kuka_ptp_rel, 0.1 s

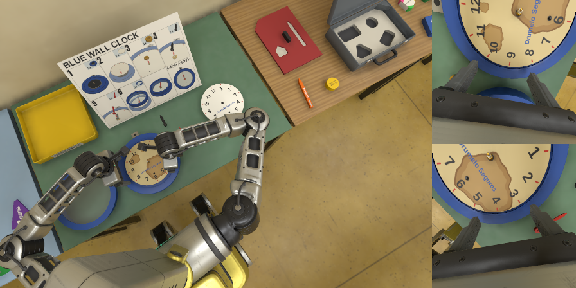R joints 67 49 -67 128 -101 97 13, 347 -146 50, 5 9 -99, 88 -47 0, 89. L joints 82 23 -82 101 -95 91 -24, 410 27 53, -2 -10 -100, -98 19 0, 90. Torso joints 317. Base. Camera 112 -181 961, 19 -14 -97, -59 -81 0

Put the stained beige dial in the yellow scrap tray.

L: PTP_REL {A1 0.01, A2 -0.07, A3 -0.07, A4 0.01, A5 -0.06, A6 0.05, A7 0.00}
